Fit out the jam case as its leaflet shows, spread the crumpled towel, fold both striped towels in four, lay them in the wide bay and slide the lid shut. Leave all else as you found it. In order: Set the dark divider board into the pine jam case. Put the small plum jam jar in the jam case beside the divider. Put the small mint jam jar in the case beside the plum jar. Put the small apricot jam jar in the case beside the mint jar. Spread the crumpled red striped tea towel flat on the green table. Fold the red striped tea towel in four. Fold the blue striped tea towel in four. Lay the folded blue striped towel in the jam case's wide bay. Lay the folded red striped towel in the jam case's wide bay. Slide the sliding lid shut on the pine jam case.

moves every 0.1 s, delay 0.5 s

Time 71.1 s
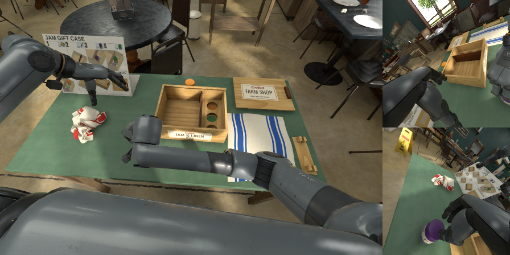C559 R446636315500600500423499563025t516526623i525568624m506568625r487540566e551604278 L423601347500600500426500433096t517513622i529394623m506393625r482393621e374570251 E508558

R500508500t500483500i502516500m500516500
R500503500
hold
R501500500m500502500
R501501500t500501500i500499500m500499500
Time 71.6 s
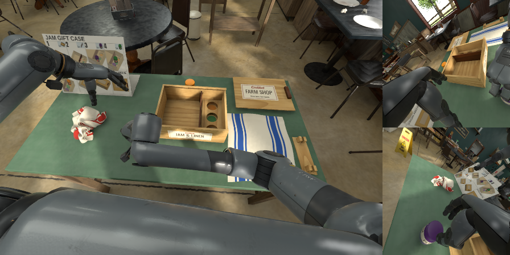C559 R446634315500600500423500563050t517514624i527581625m506581624r487540566e551604279 L423601347500600500426500433096t517513622i529394623m506393625r482393621e374570251 E508558

R500509500
R500518501
R500521501
R500520501
R500519500
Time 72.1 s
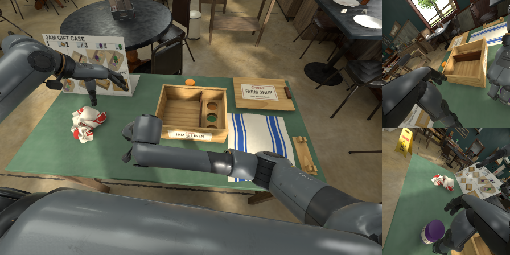C559 R446636315500600500423499563077t517500623i528593625m506594624r487540566e551604278 L423601347500600500426500433096t517513622i529394623m506393625r482393621e374570251 E508558

R500516500
R501509500
hold
hold
R500500500
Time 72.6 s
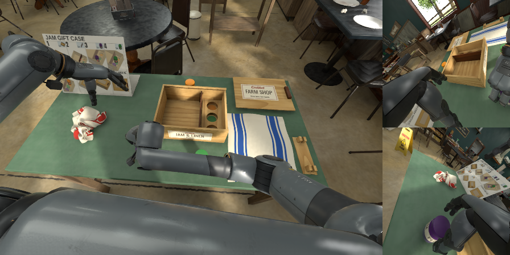C559 R446645316500600500423500563075t517501623i528592625m506592624r487540566e552606276 L423601347500600500426500433096t517513622i529394623m506393625r482393621e374570251 E508558

Rt500503500i500497500m500497500
Rt500506500i500495500m500495500
Rm500495500
Rt500505500i500495500m500495500
Rt500505500i500495500m500495500
Rt500505500i500495500m500495500
Rt500505500i500495500m500495500
Rt500504500i500495500m500495500
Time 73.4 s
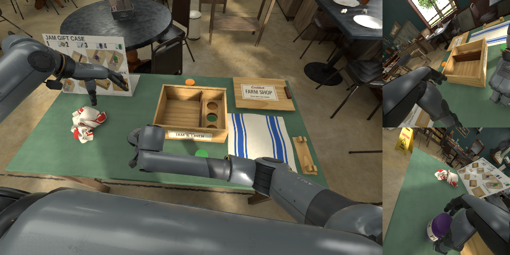C559 R446648316500600500423500563070t517503623i528590625m506590624r487540566e552607275 L423601347500600500426500433096t517513622i529394623m506393625r482393621e374570251 E508558

Rt500504500i500495500m500495500
Rt500499500i500495500m500495500
Ri500499500m500495500
Rt500506500i500497500m500498500
Rt501521497i499492499m500493498r500500498
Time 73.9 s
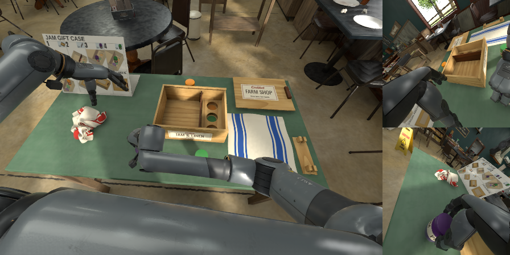C559 R446648316500600500423500563055t517511623i527583625m506582624r487540566e552607275 L423601347500600500426500433096t517513622i529394623m506393625r482393621e374570251 E508558

Rt502533493i499486497m500488496r500500497
Rt503535491i499484497m500485495
Rt503535491i499481496m500483495r500500497
Rr500500497
hold
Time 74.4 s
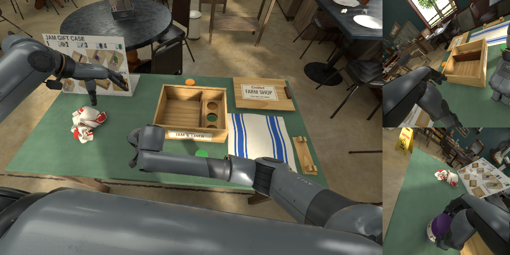C559 R446648316500600500423499563050t517511624i526579625m506577625r487540566e552607275 L423601347500600500426500433096t517513622i529394623m506393625r482393621e374570251 E508558

Rr500500497
R500497500
R500486500
R500471500500500500500t504535491r500501498
R501455500
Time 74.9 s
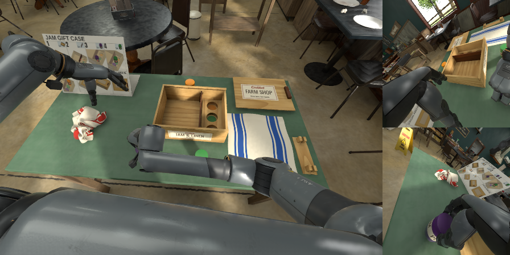C559 R446648316500600500423500563046t516515623i526578624m506577624r487540562e552607275 L423601347500600500426500433096t517513622i529394623m506393625r482393621e374570251 E508558

R503445500e499487515
R514444505r500501498
R528450511e519485517
R543467517e533488511
R553482521
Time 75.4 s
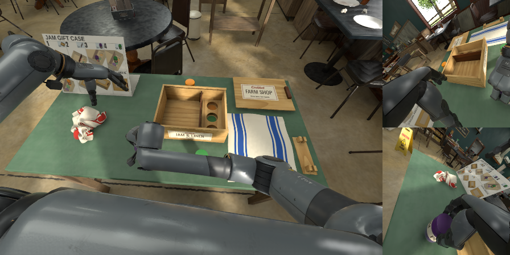C559 R446643316500600500423500564046t516515623i526578624m506577624r487541559e552606276 L423601347500600500426500433096t517513622i529394623m506393625r482393621e374570251 E508558

R558493523
R559497522
R558499522
R558499523
R558499523
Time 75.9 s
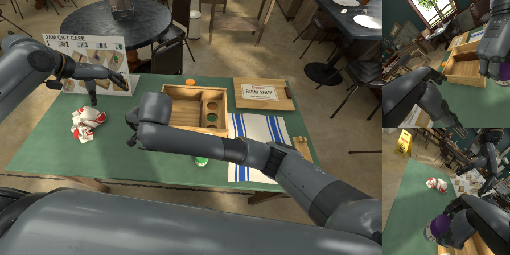C559 R457618320500600500423499563045t516515624i526578624m506577624r486542556e559599284 L423601347500600500426500433096t517513622i529394623m506393625r482393621e374570251 E508558

R559500523
R558500522t505534491r500501500
R556500522
R549504519
R538509515
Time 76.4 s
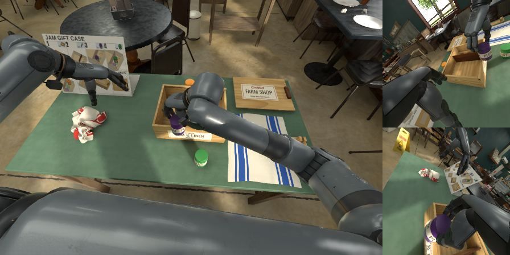C559 R488616332499600500423499563045t516515624i526578624m506577624r486542556e582598277 L423601347500600500426500433096t517513622i529394623m506393625r482393621e374570251 E508558

R521519508
R507526503
R500530500
R499530499
R499526499
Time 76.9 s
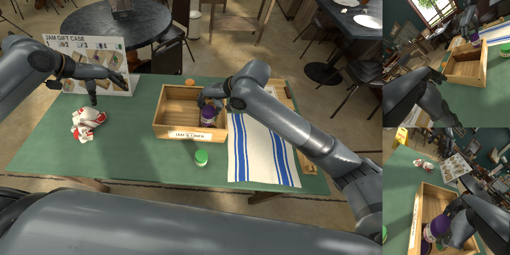C559 R518616344499600500423499563045t517515624i526578624m506576624r486543556e599592268 L423601347500600500426500433096t517513622i529394623m506393625r482393621e374570251 E508558

R500522499
R500512499
R500504499
hold
hold
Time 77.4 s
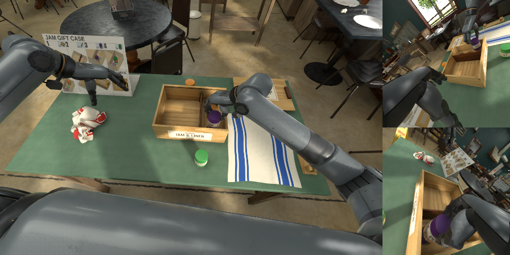C559 R524630346500600500423500563045t517515624i526578624m506576624r486543556e600595264 L423601347500600500426500433096t517513622i529394623m506393625r482393621e374570251 E508558

hold
hold
R500498500
hold
hold
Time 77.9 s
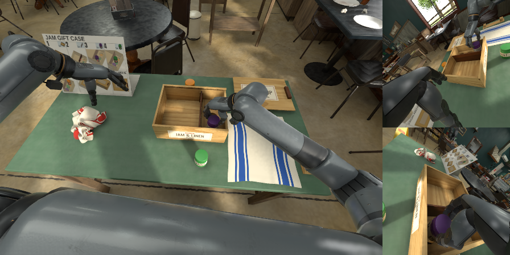C559 R523636346500600500423500563045t517515624i526578624m506576624r486543556e599597262 L423601347500600500426500433096t517513622i529394623m506393625r482393621e374570251 E508558

hold
R500500500t502534491
R500503500
R499504500
R499505500
R500505500
R500505500
R500505500
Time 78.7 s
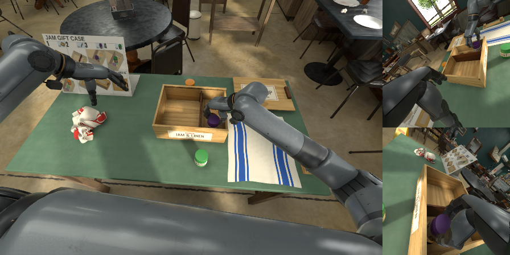C559 R523637346500600500423500563045t517515624i526578624m506576624r486543556e599597262 L423601347500600500426500433096t517513622i529394623m506393625r482393621e374570251 E508558

R500505500
R500505500
R500504500
R500504500
R500505500
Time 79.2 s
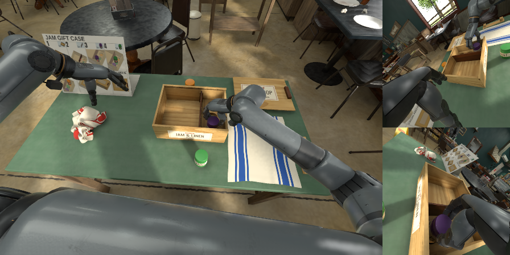C559 R523640346500600500423500563045t516515624i526577624m506576624r486543556e598598262 L423601347500600500426500433096t517513622i529394623m506393625r482393621e374570251 E508558

R500505500
R500505500
R499505500
R500507500
R500499501
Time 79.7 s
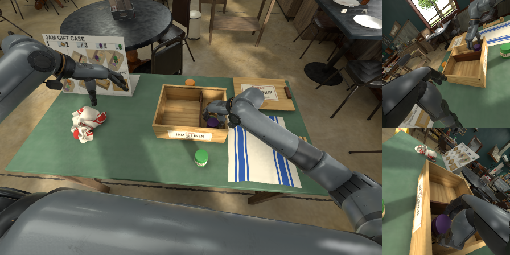C559 R523643346500600500423500563045t516515624i526577624m506576624r486543556e598598261 L423601347500600500426500433096t517513622i529394623m506393625r482393621e374570251 E508558

R500499501
hold
hold
hold
hold
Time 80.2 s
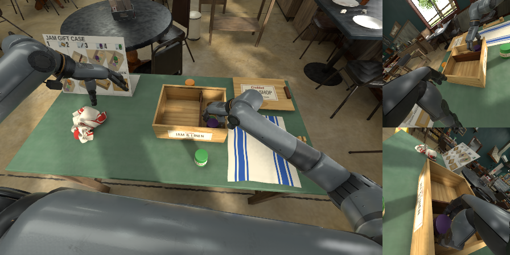C559 R523644347500600501423499563045t516515623i526577624m506576624r486543556e597599262 L423601347500600500426500433096t517513622i529394623m506393625r482393621e374570251 E508558

R500502500
R501504500
R501507500
R501509500
R500500501
hold
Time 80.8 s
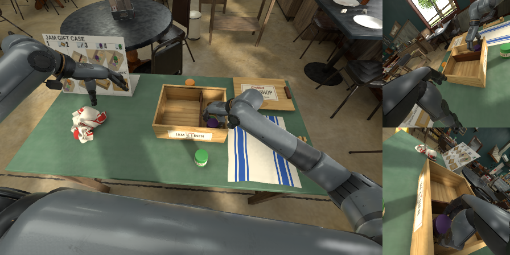C559 R523644346500600500423500563045t516515624i526577624m506576624r486543556e597599261 L423601347500600500426500433096t517513622i529394623m506393625r482393621e374570251 E508558

hold
R500500500
hold
hold
R501503500
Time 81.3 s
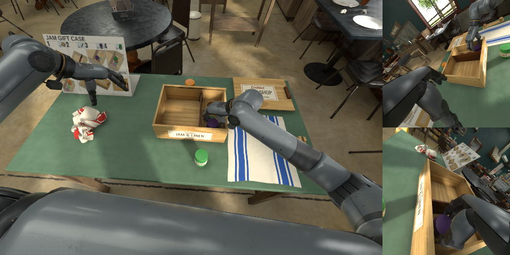C559 R523644347500600500423500563045t516515623i526577624m506576624r486543556e597599262 L423601347500600500426500433096t517513622i529394623m506393625r482393621e374570251 E508558

R501505500
R501507500
R501509500
R500500501500500500500
hold
hold
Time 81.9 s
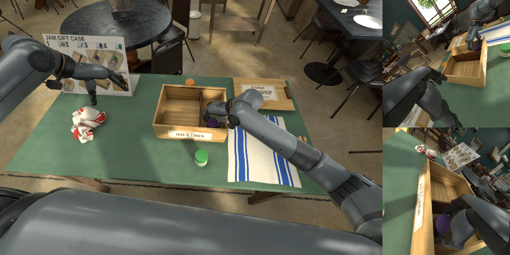C559 R523644346500600501423499563045t516515623i526577624m506576624r486543556e597599261 L423601347500600500426500433096t517513622i529394623m506393625r482393621e374570251 E508558

hold
hold
R500499500
hold
hold
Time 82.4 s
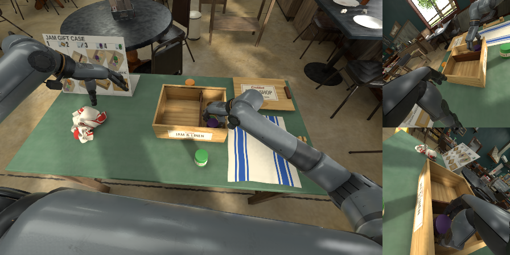C559 R523644347500600501423499563045t516515623i526577624m506576624r486543556e597599261 L423601347500600500426500433096t517513622i529394623m506393625r482393621e374570251 E508558

hold
R500500500t503531492i499485497m500486496
Rt501515498i499493499m500493498
Rt500499500i500501500m500500501
Rt500499500m500501500
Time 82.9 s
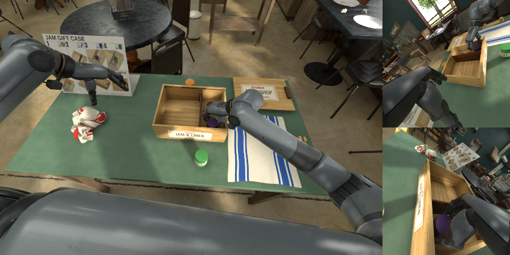C559 R523644346500600501423499563045t516515624i526577624m506576624r486543556e597599261 L423601347500600500426500433096t517513622i529394623m506393625r482393621e374570251 E508558

Rt500499500i500502500m500502500
Rt500499500i500502500m500502500
Rt500497500i500504500m500504500
Rt501495500i501506500m500506500r500498504
Rt501496500i500504500r500497506
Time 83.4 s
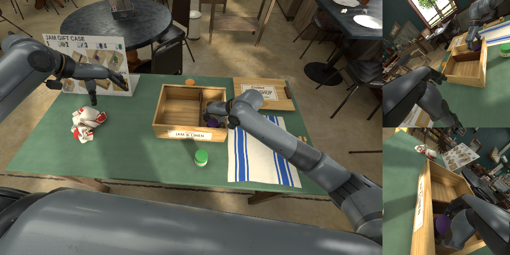C559 R523644347500600501423499563048t515513624i526578624m506577624r486543556e597599261 L423601347500600500426500433096t517513622i529394623m506393625r482393621e374570251 E508558

Rt501499500r500498507
Rt501501500r500499506
Rr500500505
Rt500502500
Rt500501500
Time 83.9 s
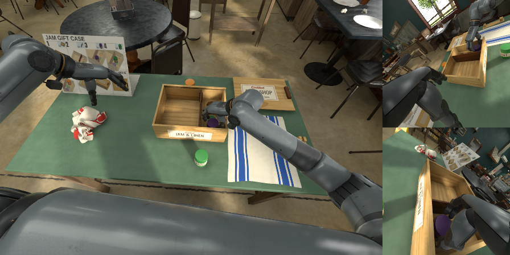C559 R523644347500600501423499563058t516508624i527583624m506582624r487542558e597599261 L423601347500600500426500433096t517513622i529394623m506393625r482393621e374570251 E508558

R500501500
R500492500
R500478500
R498465493500498500500
R494460482499496500500
R488470467499492500500
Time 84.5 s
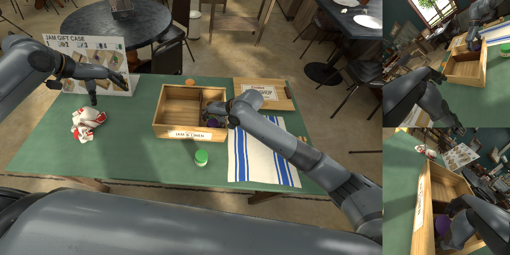C559 R523644347500600501423499563059t517509624i527584624m506584624r487540566e597599261 L423601347500600500426500433096t517513622i529394623m506393625r482393621e374570251 E508558

R482488451500487500500
R479501443499485500500
R479505442499485500500
R481506449499486500500
R485507458499488500500
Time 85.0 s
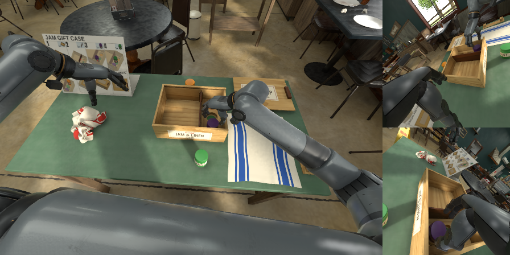C559 R522631343499600501421499561059t517509624i527584624m506584624r487540567e600596262 L423601347500600500426500433096t517513622i529394623m506393625r482393621e374570251 E508558

R489511472499492500500
R494516486
R498513495
hold
R500501500
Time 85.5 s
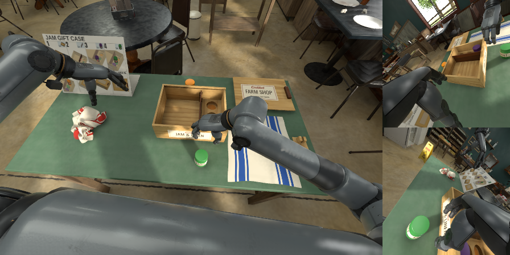C559 R512630316500600501408499540059t517509624i527584624m506584624r487540567e604596254 L423601347500600500426500433096t517513622i529394623m506393625r482393621e374570251 E508558

hold
hold
hold
R500509500t500497500i500504500m500504500
R500518501t500493500i501508500m500508500
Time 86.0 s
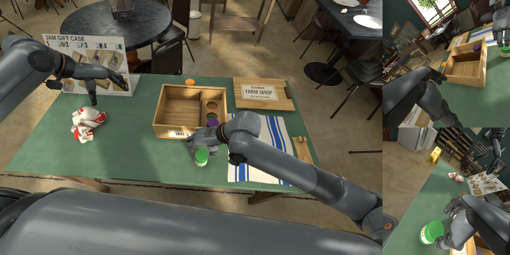C559 R509635308500600500406500533059t517509624i527584624m506584624r487540567e604598250 L423601347500600500426500433096t517513622i529394623m506393625r482393621e374570251 E508558

R500522500t500493500
R500521500
R500519500
R501516500
R501509500
R500503500
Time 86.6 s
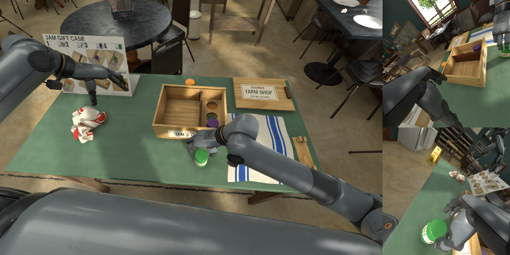C559 R508640308500600500406500533068t517505624i527589624m506589624r487540567e604599249 L423601347500600500426500433096t517513622i529394623m506393625r482393621e374570251 E508558

hold
hold
Rt500503500i500495500m500497500
Rt500505500i499493500m500495500
Ri499493500m500495500
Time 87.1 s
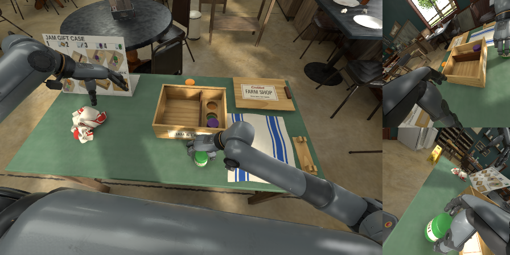C559 R509648308500600500406500533073t516502624i528592624m506592624r487540567e602601247 L423601347500600500426500433096t517513622i529394623m506393625r482393621e374570251 E508558

Rt500505500i499494500m500495500
Rt500504500i499494500m500495500
Rt500504500i499494500m500495500
Rt500504500i499495500m500495500
Rt500504500i500495500m500495500
Rt500504500i500501500m500495500
Rt500499500m500495500
